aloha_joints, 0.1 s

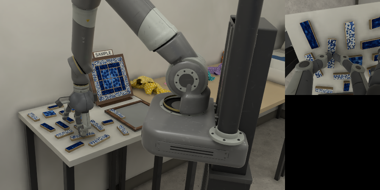R joints 0 40 -28 124 36 30 -20, 455 -176 833, 0 0 -100, 66 -76 0, 2, tips 0 -14 176, 30 120 160, 0 11 179, -30 120 160. Torso joints 794. Base. Camera 53 917 1482, 14 -91 -39, -98 -17 6
[-0.009, 0.704, -0.481, 2.158, 0.627, 0.524, -0.354, 0.01, 0.000, -0.014, 0.176, 0.030, 0.120, 0.160, 0.000, 0.011, 0.179, -0.030, 0.120, 0.160, 0.794, 0.000, 0.000, 0.000]

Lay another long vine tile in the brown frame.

[-0.022, 0.672, -0.508, 2.170, 0.592, 0.549, -0.347, 0.00, 0.000, -0.011, 0.175, 0.030, 0.112, 0.166, 0.000, 0.004, 0.176, -0.030, 0.112, 0.166, 0.794, 0.000, 0.000, 0.000]
